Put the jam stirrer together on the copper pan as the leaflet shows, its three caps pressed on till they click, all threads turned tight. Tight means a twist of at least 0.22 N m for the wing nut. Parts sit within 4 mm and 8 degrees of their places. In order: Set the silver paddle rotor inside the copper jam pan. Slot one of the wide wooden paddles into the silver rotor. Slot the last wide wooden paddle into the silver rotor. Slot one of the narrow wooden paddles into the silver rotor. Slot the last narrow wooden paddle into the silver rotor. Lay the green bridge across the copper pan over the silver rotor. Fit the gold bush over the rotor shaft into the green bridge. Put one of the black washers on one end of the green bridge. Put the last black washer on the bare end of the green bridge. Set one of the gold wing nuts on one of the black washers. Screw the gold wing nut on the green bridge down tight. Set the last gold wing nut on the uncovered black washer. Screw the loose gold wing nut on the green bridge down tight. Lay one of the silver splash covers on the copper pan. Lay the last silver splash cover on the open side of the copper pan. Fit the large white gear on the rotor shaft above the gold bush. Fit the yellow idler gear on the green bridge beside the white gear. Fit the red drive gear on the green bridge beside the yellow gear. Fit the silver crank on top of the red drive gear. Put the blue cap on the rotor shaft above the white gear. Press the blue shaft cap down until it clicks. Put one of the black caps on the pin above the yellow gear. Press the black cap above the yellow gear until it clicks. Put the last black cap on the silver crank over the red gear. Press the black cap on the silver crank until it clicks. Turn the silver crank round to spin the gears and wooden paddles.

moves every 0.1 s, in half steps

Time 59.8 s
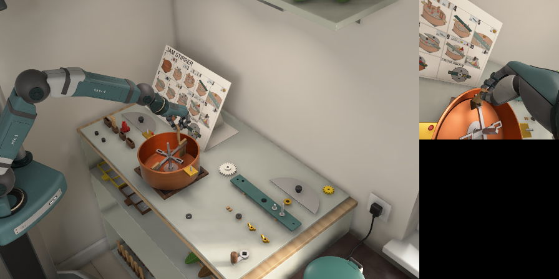C540 R464773597495598517597501525004t515536624i525554626m506556625e367686539

R548500457500510500500
R539498453501510498500
R528500456501508498500
R520500463500506500500
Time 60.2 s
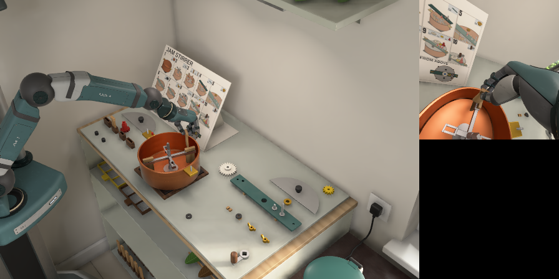C540 R471773588497598518598500518004t515536624i525554626m506556625e371688537

R509490475498504499500
R498472490
R483468489
R465482472500502500500
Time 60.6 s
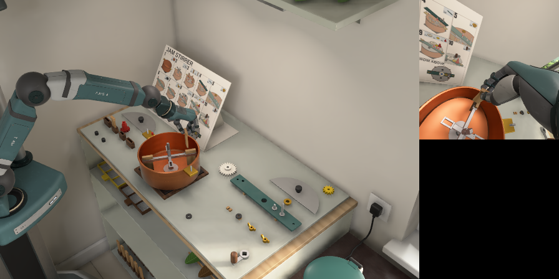C540 R470768585497598518598500517004t515536624i525554626m506556625e369686535

R455498456500504500500
R451502447500506500500
R451502447500506500500
R453504448499506502500
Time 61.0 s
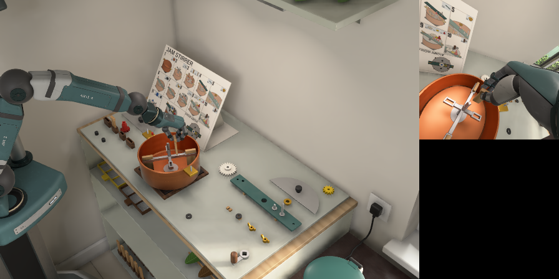C540 R460769575498598518599499513004t515536624i525554626m506556625e360680530

R463504460499504502500
R482502479
Rt504521492i496487494
R501500498
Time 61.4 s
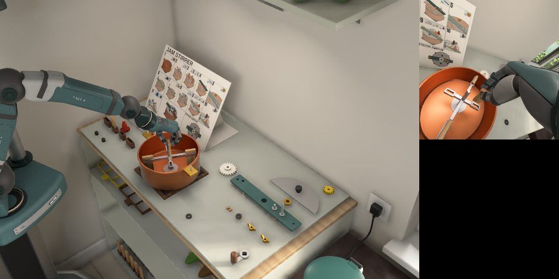C540 R457769571498598518599500512004t515536624i525554626m506556625e356678527

hold
hold
R498512490
R496522482498500499500
